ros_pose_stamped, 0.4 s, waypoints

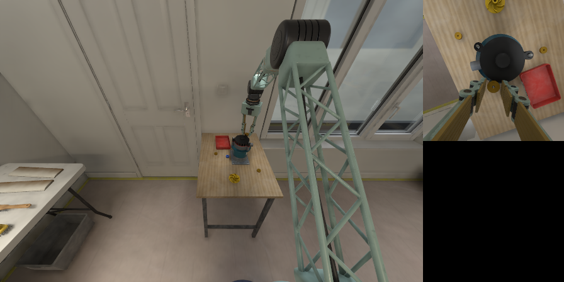R 964 -60 218, 0 0 -100, 48 88 0, 37. Base. Camera 66 210 830, 79 0 -61, 0 -100 0
pose: {position: {x: 0.9643, y: -0.0603, z: 0.2177}, orientation: {x: 0.250, y: 0.968, z: 0.000, w: 0.000}}
gripper: {position: 0.0370}
base: {forward: 0.0000, left: 0.0000, turn_left: 0.000}

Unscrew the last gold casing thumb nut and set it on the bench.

pose: {position: {x: 0.9643, y: -0.0603, z: 0.2174}, orientation: {x: 0.558, y: 0.830, z: 0.000, w: 0.000}}
base: {forward: 0.0001, left: -0.0002, turn_left: 0.000}
